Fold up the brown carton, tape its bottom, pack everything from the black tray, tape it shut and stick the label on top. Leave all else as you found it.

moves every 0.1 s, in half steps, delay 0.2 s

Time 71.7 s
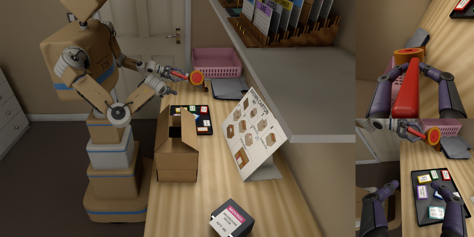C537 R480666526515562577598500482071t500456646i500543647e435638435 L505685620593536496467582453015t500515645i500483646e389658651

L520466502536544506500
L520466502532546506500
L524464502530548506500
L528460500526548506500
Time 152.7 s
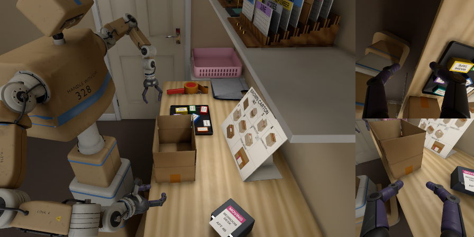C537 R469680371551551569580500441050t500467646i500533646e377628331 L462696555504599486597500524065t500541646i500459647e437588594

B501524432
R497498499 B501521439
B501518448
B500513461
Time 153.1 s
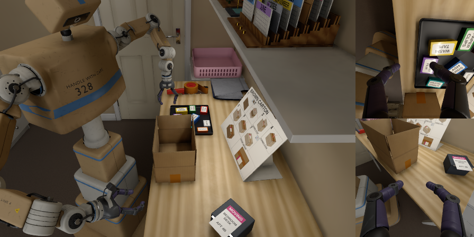C537 R453680365565551557566500425050t500467646i500533646e355628345 L485696547501599485600500503065t500541646i500459647e467588591

B500509473
B500505485
hold
hold
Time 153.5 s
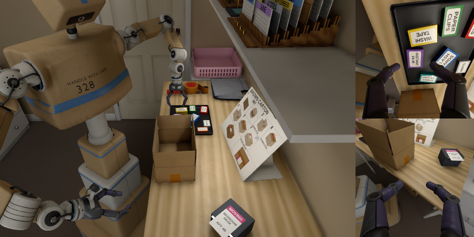C537 R444680364570551550558500419050t500467646i500533646e347628352 L495696541499599485600500492065t500541646i500459647e479588588

L497498499 B500500500
L498506501
L498516501
L501532502
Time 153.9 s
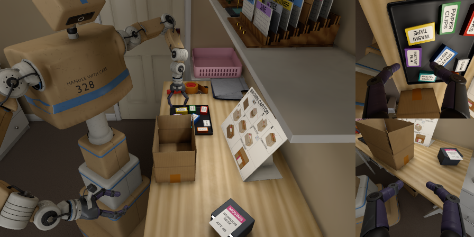C537 R444680364570551550558500418050t500467646i500533646e346628352 L495696541499599485600500492065t500541646i500459647e480588587

L503542501
L501548502
L498548501
L500544500
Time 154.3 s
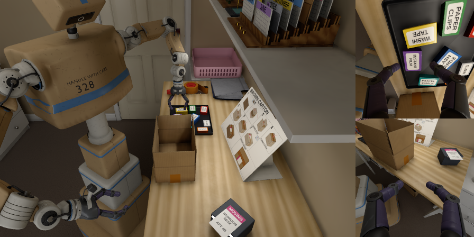C537 R444680364570551550558500418050t500467646i500533646e347628352 L496704541499599485600500492065t500541646i500459647e482594585

L498538501500502500500
L498526501
L497516499
hold
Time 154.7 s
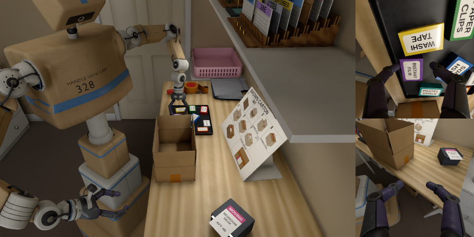C537 R444680364570551550558500418050t500467646i500533646e346628352 L496713541498599485600500491066t500541646i500459647e484600583

hold
hold
hold
Lt500495500i500505500
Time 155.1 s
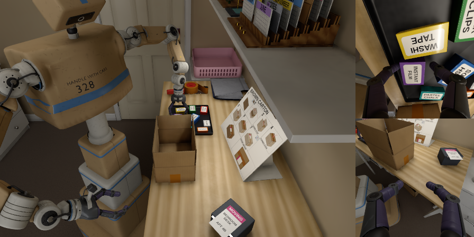C537 R444680364570551550558500418050t500467646i500533646e346628352 L496715541498599485600500491065t500541646i500459647e484601583

hold
Lt500495500i500505500
Lt500495500i500505500
Lt500495500i500505500
Lt500495500i500505500
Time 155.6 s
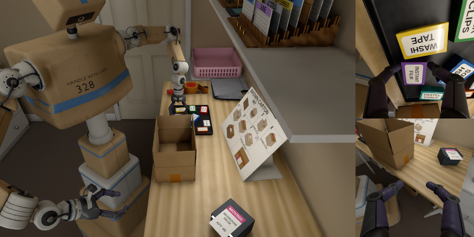C537 R444680364570551550558500418050t500467646i500533646e347628352 L496715541498599485600500491054t500535646i500464647e484601583

Lt500497499i500506499
Lt500492498i500513497
L498498501t500487497i500521495
Lt500486497
Lt500485497i500521495
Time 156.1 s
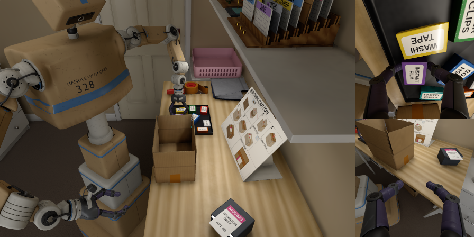C537 R444680364570551550558500418050t500467646i500533646e347628352 L496715541499599485600500491050t500533646i500466647e484601583

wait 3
L498492501
L498474501
L500450500498500501500
L504416499495500503500
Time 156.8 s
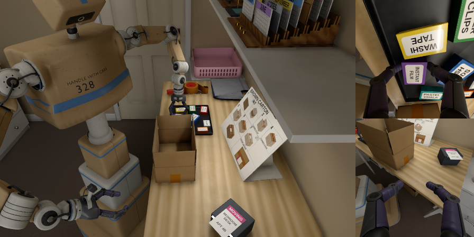C537 R444680364570551550558500418050t500467646i500533646e347628352 L496713541499599485600500491050t500533646i500467647e484599584

L512386499490500507500
L516368499481502508500
L518364495471502510500
L518366483458502509500
